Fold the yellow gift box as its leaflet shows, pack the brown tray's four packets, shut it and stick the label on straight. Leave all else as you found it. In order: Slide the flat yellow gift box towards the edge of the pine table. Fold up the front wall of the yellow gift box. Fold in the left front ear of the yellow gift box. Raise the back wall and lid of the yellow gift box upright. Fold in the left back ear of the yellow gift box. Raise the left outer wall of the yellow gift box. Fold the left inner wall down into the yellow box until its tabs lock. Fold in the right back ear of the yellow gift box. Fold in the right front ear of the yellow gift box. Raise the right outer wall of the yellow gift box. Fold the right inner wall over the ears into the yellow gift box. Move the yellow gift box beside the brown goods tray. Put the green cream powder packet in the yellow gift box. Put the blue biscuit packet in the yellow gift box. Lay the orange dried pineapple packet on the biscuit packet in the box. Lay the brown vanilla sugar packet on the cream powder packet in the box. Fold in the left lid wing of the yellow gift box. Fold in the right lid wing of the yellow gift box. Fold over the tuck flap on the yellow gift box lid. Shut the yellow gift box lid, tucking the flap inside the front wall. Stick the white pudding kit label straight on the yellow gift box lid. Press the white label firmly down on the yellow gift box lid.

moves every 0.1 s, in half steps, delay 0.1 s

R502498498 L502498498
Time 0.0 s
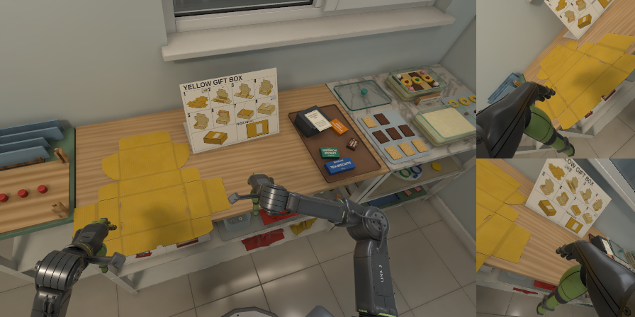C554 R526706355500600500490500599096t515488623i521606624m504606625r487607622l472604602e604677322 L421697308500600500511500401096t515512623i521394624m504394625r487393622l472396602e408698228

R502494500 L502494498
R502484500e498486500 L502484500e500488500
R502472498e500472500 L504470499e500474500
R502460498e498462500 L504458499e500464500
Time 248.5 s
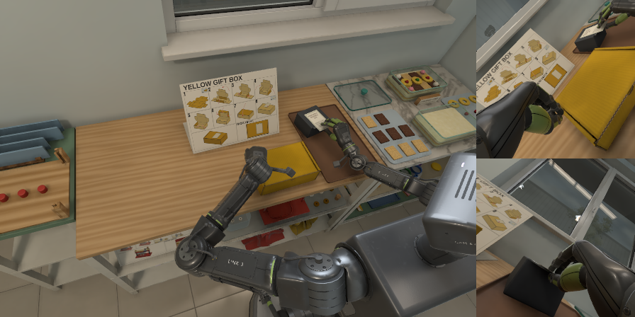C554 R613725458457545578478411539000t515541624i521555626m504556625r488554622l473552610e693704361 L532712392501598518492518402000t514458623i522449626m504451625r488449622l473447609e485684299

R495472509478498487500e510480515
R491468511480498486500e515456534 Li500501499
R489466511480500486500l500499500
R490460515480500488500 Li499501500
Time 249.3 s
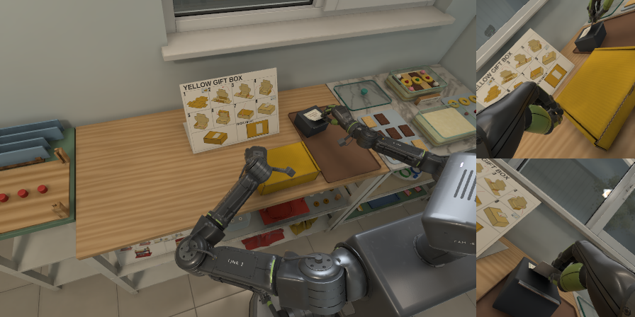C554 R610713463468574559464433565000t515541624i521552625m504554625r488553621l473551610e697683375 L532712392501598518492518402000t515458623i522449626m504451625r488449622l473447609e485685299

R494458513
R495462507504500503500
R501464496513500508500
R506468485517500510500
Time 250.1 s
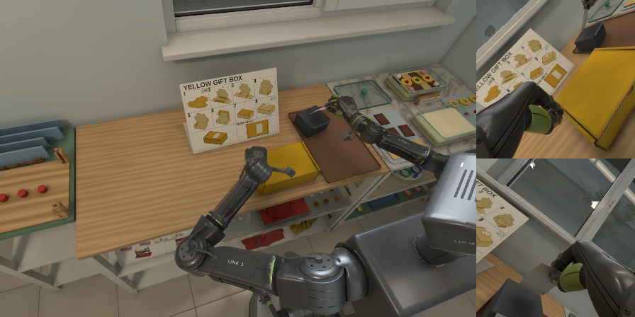C554 R609699462463563568469422555000t515540624i521552625m504554625r488553621l473551610e698684373 L532712392501598518492518402000t515458623i522449626m504451625r488449622l473447609e485685299

R447502420517506508500e475556481
R449502422517506508500e471554480
R449500422517506508500e465552480
R449500420517506508500e459552479
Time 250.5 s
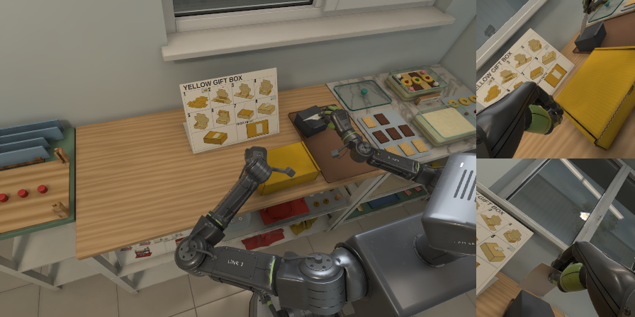C554 R599699446463551578476414546000t515540624i521552625m504554625r488553621l473551610e694695368 L532712392501598518492518402000t515458623i522449626m504451625r488449622l473447609e485685299

R449504422517506508500e457552477
R449506422517504508500e452550476
R449510422517504508500e448548474
R449512422517506508500e446546471
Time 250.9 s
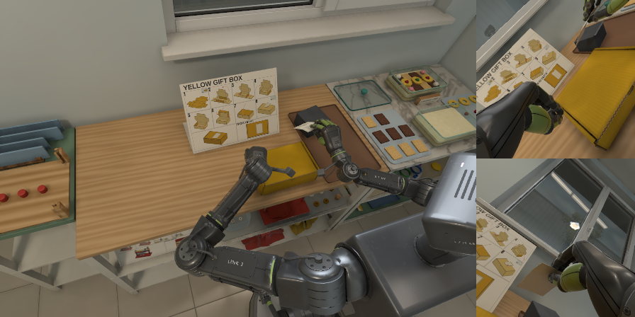C554 R587699429464539585484408535000t515540624i521552625m504554625r488553621l473551610e685707363 L532712392501598518492518402000t515458623i522449626m504451625r488449622l473447609e485685299

R450514424517506508500e442542469
R450514424517506508500e442538469
R452514424515506508500e440534470
R452514424515506508500
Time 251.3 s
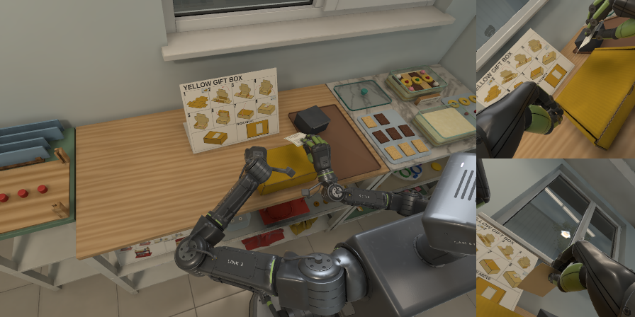C554 R576701412466525591491403523000t515540624i521552625m504554625r488553621l473551610e672716357 L532712392501598518492518402000t515458623i522449626m504451625r488449622l473447609e485684299

R452514424517506508500
R462510440513504506500e450512484
R484504472e476500503
Re497498504
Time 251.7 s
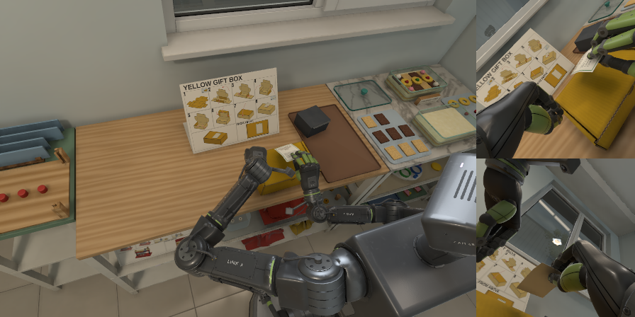C554 R566704397469513594497401513000t515540624i521552625m504554625r488553621l473551610e659721351 L532712392501598518492518402000t515458623i522449626m504451625r488449622l473447609e485685299

hold
hold
hold
R499514504497504504500 L514494514507526495500
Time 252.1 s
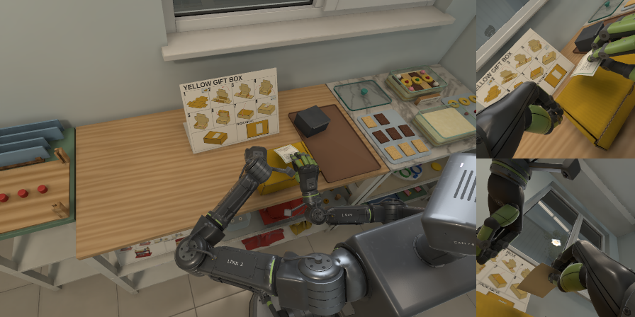C554 R566704396469513594497401512000t515540624i521552625m504554625r488553621l473551610e659721351 L532712392501598518492518402000t515458623i522449626m504451625r488449622l473447609e485685300

R497530508493508509500 L528490531515552490500
R497538510493510511500 L529486537517560490500
R499536510493508511500 L529484537519562489500
R501528506495506507500 L529484539521562487500
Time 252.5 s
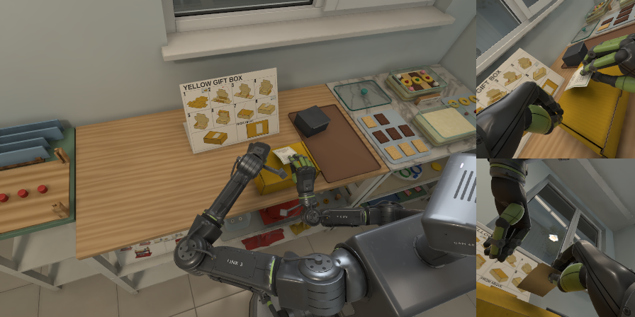C554 R565710398473514595503401516000t515540624i521552625m504554625r488553621l473551610e655723349 L537711397513597523465526410000t515458623i522449626m504451625r488449622l473447609e485683300

R502522502 L529484541521560487500
R505518495 L529484541521560487500
R505516491 L529484537519558489500
R505516491i499496498m500498499 L519488522513536492500
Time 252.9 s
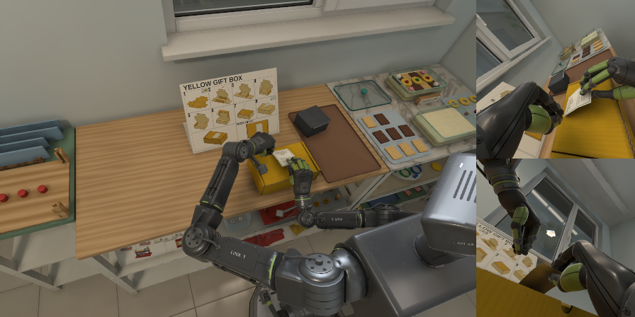C554 R565716398475516596506402518000t515540624i521552625m504554625r488553621l473551610e652724346 L543708406533591526433542439000t515458623i522449626m504451625r488449622l473447609e490686310

R505516491 L509494505506514497500
R503510492
hold
hold
